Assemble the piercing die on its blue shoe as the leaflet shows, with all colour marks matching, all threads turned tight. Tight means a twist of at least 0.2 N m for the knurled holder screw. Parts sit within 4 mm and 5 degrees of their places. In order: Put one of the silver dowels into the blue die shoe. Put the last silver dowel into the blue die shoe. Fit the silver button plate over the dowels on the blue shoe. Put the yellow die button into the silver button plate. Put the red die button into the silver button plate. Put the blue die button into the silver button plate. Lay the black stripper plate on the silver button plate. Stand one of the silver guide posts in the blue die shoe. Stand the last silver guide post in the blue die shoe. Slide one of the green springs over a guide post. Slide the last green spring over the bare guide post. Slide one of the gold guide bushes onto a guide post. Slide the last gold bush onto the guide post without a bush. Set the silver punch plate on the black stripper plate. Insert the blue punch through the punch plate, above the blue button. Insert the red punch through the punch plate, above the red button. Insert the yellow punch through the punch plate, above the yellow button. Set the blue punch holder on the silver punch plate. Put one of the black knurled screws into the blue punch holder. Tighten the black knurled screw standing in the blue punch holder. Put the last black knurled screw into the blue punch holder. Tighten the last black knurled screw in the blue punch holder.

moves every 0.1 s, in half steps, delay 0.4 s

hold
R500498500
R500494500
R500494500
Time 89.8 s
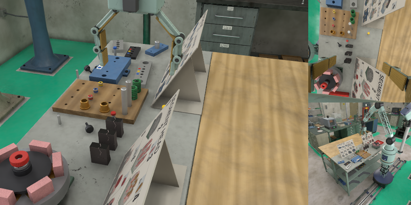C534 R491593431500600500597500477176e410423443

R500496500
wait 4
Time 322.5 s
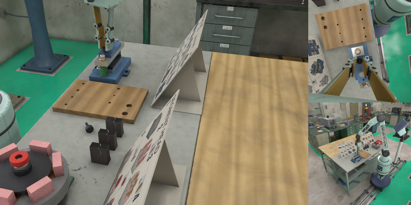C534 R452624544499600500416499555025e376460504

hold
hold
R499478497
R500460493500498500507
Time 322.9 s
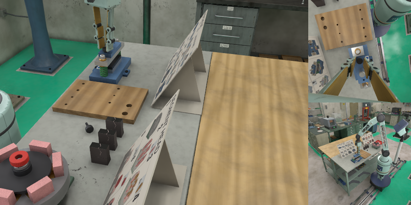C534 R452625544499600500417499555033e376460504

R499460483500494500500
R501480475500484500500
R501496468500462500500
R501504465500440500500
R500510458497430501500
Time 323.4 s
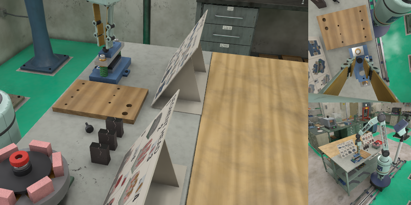C534 R452620543499600500416499555033e373459503

R498514447497428501500
R498516442498428499500
R499516441498428499500
R498516442498430499500
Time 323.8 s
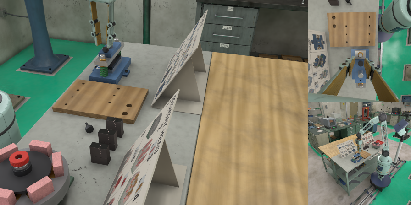C534 R452618537499600501405499531040e370458499

R500516443498430499500
R499514445497430498500
R499516445497432498500
R499516445497432498500
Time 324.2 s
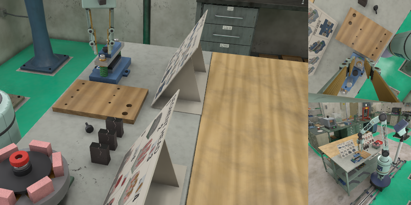C534 R452621526499600501402499478040e370458496

R500516443496432500500
R497514444496432500500
R499514445497430501500
R500514443498430499500
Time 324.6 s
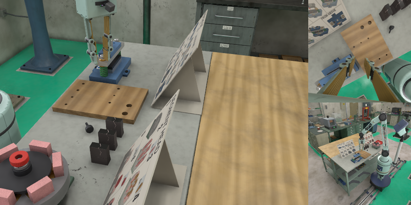C534 R452625512500600501430501428040e370458492

R502516444497432498500
R499516445497432498500
R499516445496432500500
R500516443496432500500
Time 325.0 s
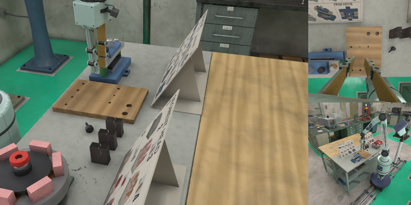C534 R451628500499600501475501403040e372458488

R499516445496432500500
R499516445497432498500
R499516445497430498500
R499516445496430500500
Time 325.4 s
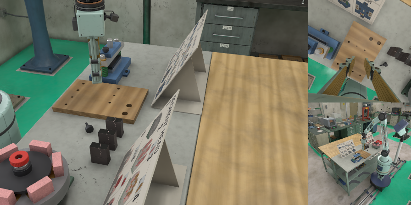C534 R451632490500600501519501402040e374458485

R500516443496432500500
R500516443496432500500
R500514443496432500500
R501516446497432501500
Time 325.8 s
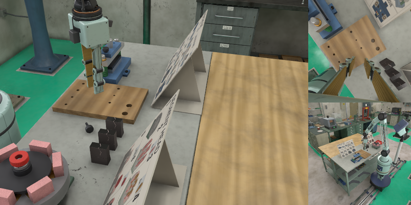C534 R451635478500600502565501424040e376459481

R499516445497432501500
R500516443497432498500
R499514445497432498500
R501516446496434500500
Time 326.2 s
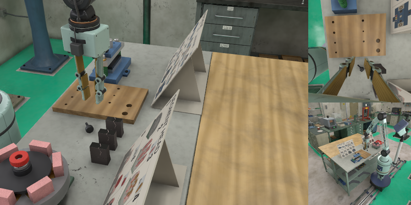C534 R451638466500600501594500466040e380460477

R502514459496444500500
R500510474496458500500
R500512486496478500500
R499520490
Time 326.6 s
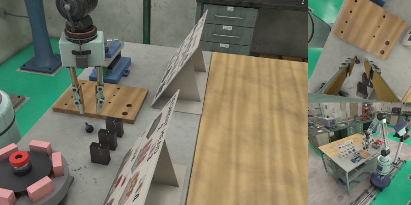C534 R450642455500600502599499516040e384461471

R500516493
R499506497
hold
R502500501500500500500
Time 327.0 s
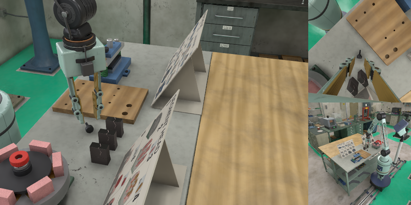C534 R450644448500600501589499546040e387463468

hold
hold
R500514500500500500493
R500530500
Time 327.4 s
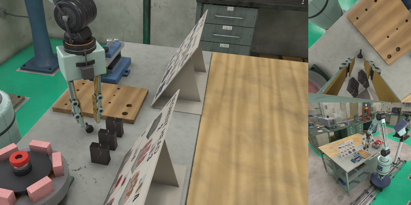C534 R450646447500600500589500546040e388463467

R500540500500502500500
R497540501
R500532500
R500522500
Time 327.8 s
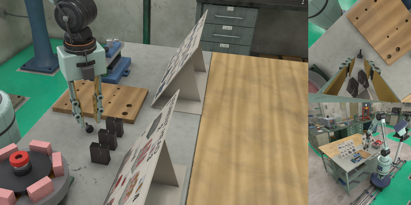C534 R450647447500600500589500546040e390464467

R500510500
R500504500
hold
R500500500500500500482
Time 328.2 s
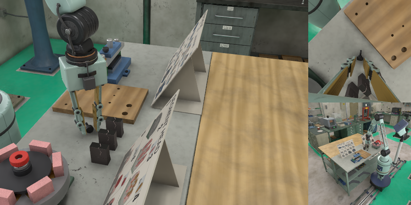C534 R450656447499600500589500545033e397467464

hold
hold
hold
hold
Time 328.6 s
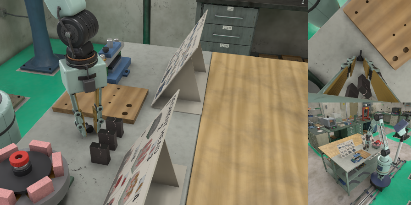C534 R450657447500600500589500545033e399468464

hold
hold
hold
R500474500
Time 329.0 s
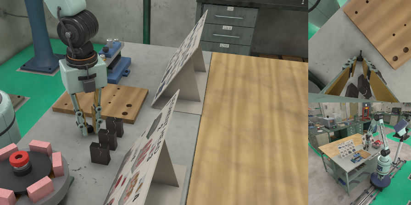C534 R450657447500600500589500545024e399468464

R500448500
R498426503
R500422507500498500500
R500426531497496501500
R501440555496492500500
R501458581494488499500
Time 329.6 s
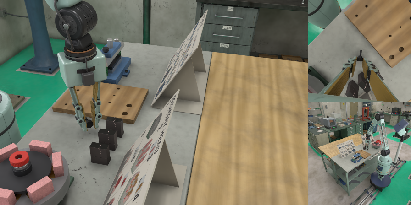C534 R450650447500600500589500545024e393465465

R502466595495486497500
R503472601496486495500
R503472598498486496500
R503474589499488494500
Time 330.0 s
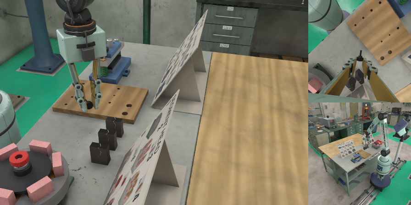C534 R451635455501600496587501549024e378460473

R502478579495490492500
R499480573492492490500
R501480571490492489500
R502480569490492489500
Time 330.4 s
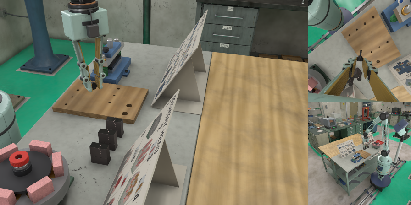C534 R451629476506599489582502557024e369457483

R503480568492492490500
R500480568490492489500
R502482569490492489500
R503482568489494488500
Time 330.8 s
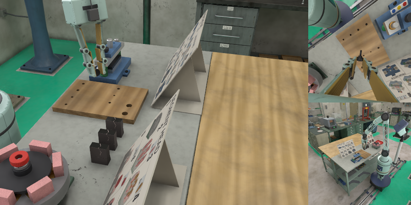C534 R452624491514597481578501562024e362456489

R503482563489494488500
R501484559487494487500
R503484556483496485500
R505484557484496483500
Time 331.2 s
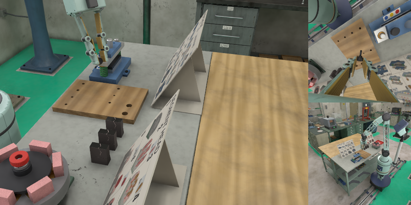C534 R452620506524593472575500566024e358456494

R502482560483496482500
R502482560483496482500
R503482559482496484500
R505486553482496484500
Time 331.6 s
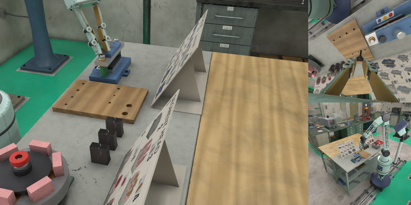C534 R453616518535586463573500568024e359456500

R502488546483498485500
R502490542487498487500
R502492539489498488500
R501494536489498488500
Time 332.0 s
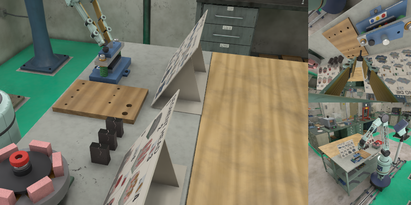C534 R453612532548574452571500571024e363459515

R503496537484498483500
R503496540479498480500
R503494549475498475500
R502492558473500471500
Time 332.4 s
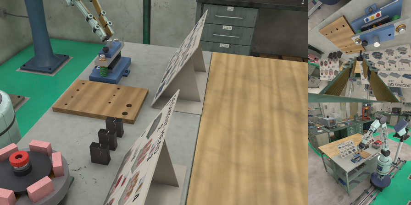C534 R454610540554566447570500571024e365461524

R502490560471500470500
R504490561471498470500
R501490559471498470500
R501492559470498469500
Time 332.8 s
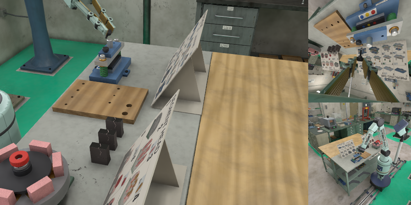C534 R454608549563549440569500572024e369467540

R503496549471498470500
R505502538476498474500
R501512529483498482500
R501526524490500489500
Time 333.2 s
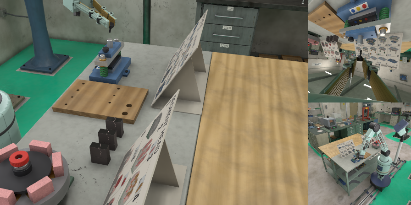C534 R455606562571523433569500573024e372480565

R500546514496500495500
R501564506
R500558500
R500540500
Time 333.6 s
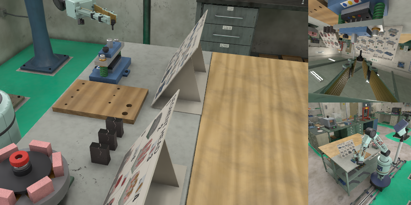C534 R455607570573502432568500573024e376495584

R498518499
R500506500
hold
hold
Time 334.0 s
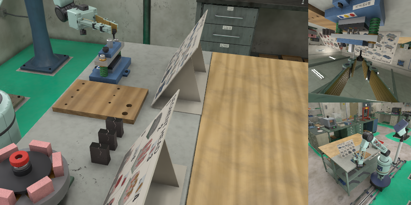C534 R455619571573499432568500573024e380506595

R500508500
R502518501
R502522501
R500522500
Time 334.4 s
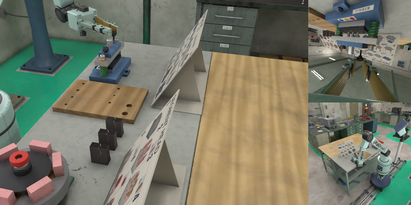C534 R455620571573500432568500573024e380507596

R500522500
R500520500
R500512500
R500504500
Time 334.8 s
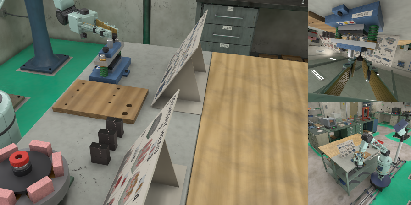C534 R455624571573500432568500573024e381510598

hold
hold
R502500501500500500510
R502500501500500500508
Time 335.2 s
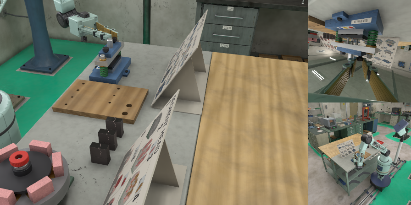C534 R455627571573500431569500573024e382513601

hold
hold
hold
hold
hold
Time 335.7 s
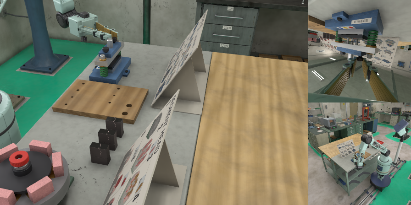C534 R455627571573500432568500573026e382513601

hold
R500482500
R500464500501498503500
R499464497510492514500
R502478497520486522500
R503486495524482529500
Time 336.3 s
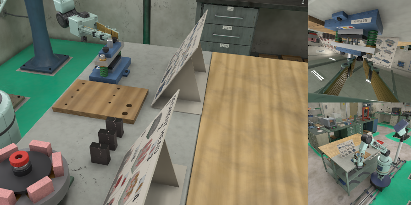C534 R455627572573500432568500573033e382513601

R504496498524480534500
R502496497526480535500
R504498498524478536500
R504496498523478538500
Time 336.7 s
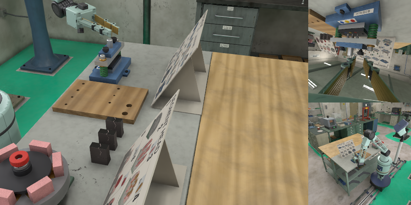C534 R456621571577513437563500578033e377500590

R503498499524478541500
R502496497523478543500
R502496497522478544500
R502496497519478545500
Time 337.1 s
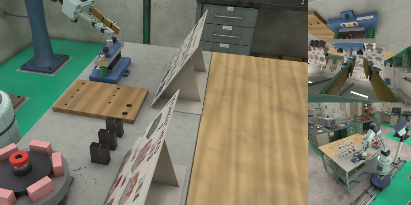C534 R456620570578544456549501587033e370477560

R504496498517480541500
R502496497516482536500
R501498498512484533500
R501496498509484531500
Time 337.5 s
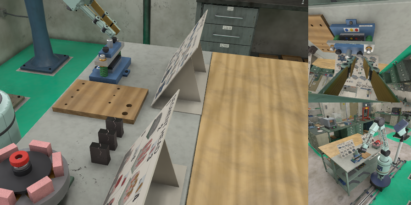C534 R457620570568568472537501593033e366466539

R503498499507486530500
R504498498508486529500
R504500498506486528500
R501498498506486528500
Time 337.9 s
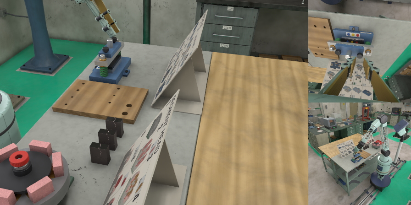C534 R457619569551585486524501597033e364460521

R501498498503486530500
R502498497502484532500
R501500498503484533500
R501500498502484532500
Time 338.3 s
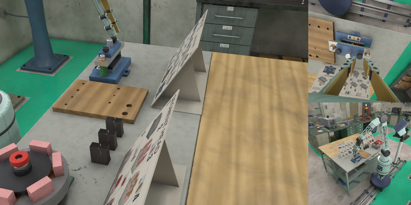C534 R458619569534594495514501599033e366459514

R501502498500486531500
R499512497500490523500
R499526497
R497532498500498504500
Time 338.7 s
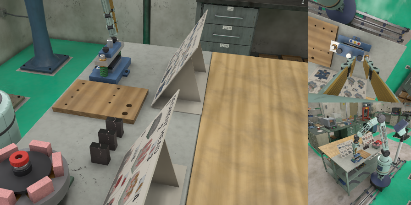C534 R458618569513599500503500600033e372460513

R497530501
R498518499
hold
hold
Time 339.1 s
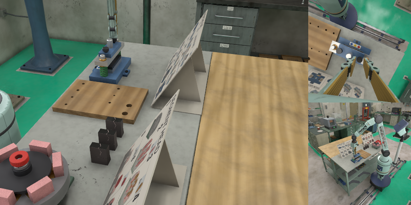C534 R458621568500600500497500600033e381463515

hold
R500500500500500500482
hold
hold
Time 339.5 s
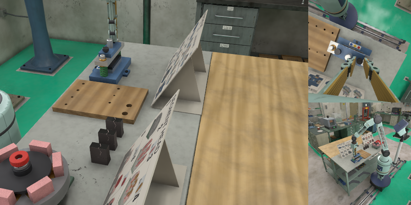C534 R458624568500600500496500600033e383464517

hold
hold
hold
R500502500
R500504500500522500500
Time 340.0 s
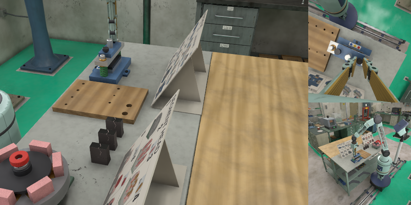C534 R458624568500600500496500600025e383464517

R500504500500554500500
R500504500500576500500
R500504500500582500500
R500504500500582500500
R500504500500582500500
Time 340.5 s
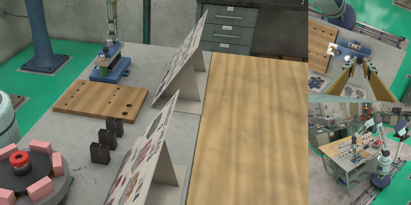C534 R458624568500600500514500599025e383464517

R500502500499582502500
R500502500499582502500
R500502500500582500500
R498502499500582500500
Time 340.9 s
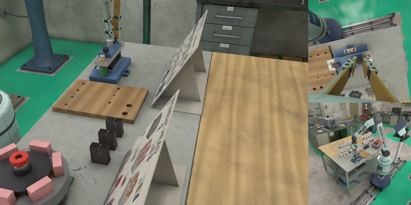C534 R458624569500600500568500573025e383464517

R500502500499582502500
R498502499499582502500
R498502499500582500500
R498502499500582500500
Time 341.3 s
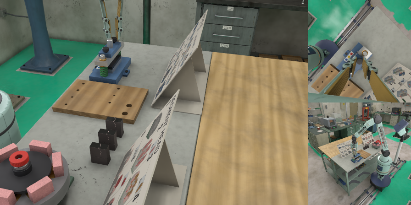C534 R458624569500600500598500521025e383464517

R498502499499582502500
R498502499499580502500
R498502499500580500500
R498502499500582500500
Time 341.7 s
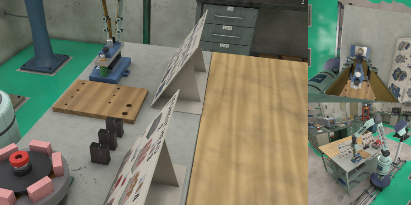C534 R458624569501600500595499469025e383464517

R498502499500582500500
R498502499499582502500
R498502499501582503500
R498502499500580500500
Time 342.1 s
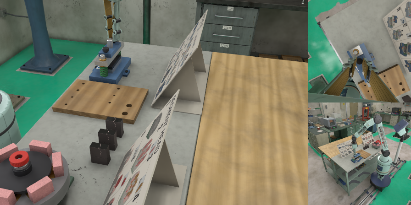C534 R458624569500600500560500420025e383464517

R498502499500580500500
R498502499500582500500
R498502499502582501500
R498502499500582500500
